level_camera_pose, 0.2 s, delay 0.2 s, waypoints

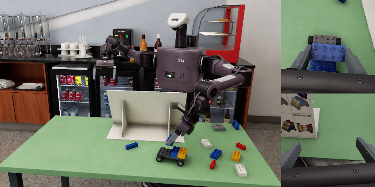R -225 365 1504, -1 75 -66, -100 -4 -3, 110. L 145 533 1027, -53 83 20, 35 0 94, 63. Base. Camera 633, 0 29 96, 100 -1 0
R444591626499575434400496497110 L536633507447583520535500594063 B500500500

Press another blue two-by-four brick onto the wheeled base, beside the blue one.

L534638505447583519535500594052
